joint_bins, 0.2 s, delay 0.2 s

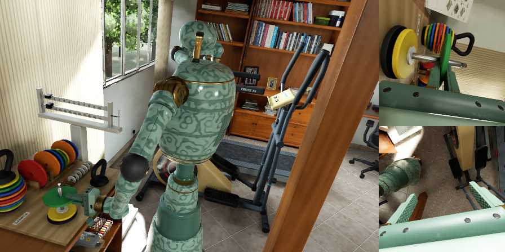R joints 102 25 72 114 34 121 -4, 84 -597 466, 0 0 -100, 0 -100 0, 110. L joints -9 58 -57 80 -60 -86 91, 316 492 118, 97 25 0, 1 -2 100, 10. Torso joints 526. Base. Camera -352 1074 853, 29 -87 -41, -92 -37 12

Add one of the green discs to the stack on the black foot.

128 128 128 128 128 128 128 255 132 120 127 114 123 129 134 0 128 128 128 128
